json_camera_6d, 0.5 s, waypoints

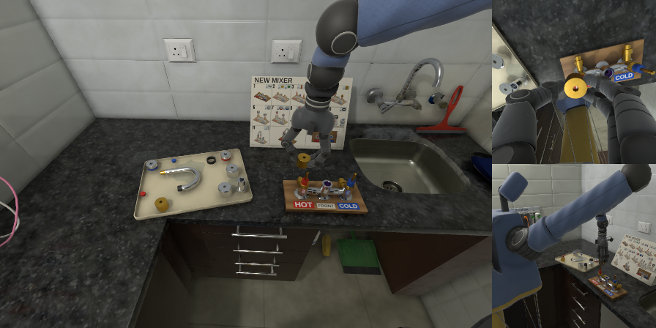R 179 -20 659, 0 71 70, 95 22 -23, 29, tips 0 -26 176, 15 26 178, -15 25 178. Base. Head -6 44. Camera 618, 0 -72 -70
{"arm": {"position": [0.179, -0.020, 0.659], "rotation": [0.316, -0.666, 0.676, 0.949, 0.220, -0.227], "gripper": 0.029, "thumb": [0.000, -0.026, 0.176], "index": [0.015, 0.026, 0.178], "middle": [-0.015, 0.025, 0.178]}, "base": [0.000, 0.000, 0.000], "head": [-0.102, 0.766]}

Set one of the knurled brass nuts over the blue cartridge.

{"arm": {"position": [0.311, -0.014, 0.608], "rotation": [-0.249, -0.669, 0.700, 0.968, -0.183, 0.170], "gripper": 0.014, "thumb": [0.000, -0.008, 0.169], "index": [0.015, 0.010, 0.173], "middle": [-0.015, 0.012, 0.173]}, "base": [0.000, 0.000, 0.000], "head": [-0.100, 0.766]}
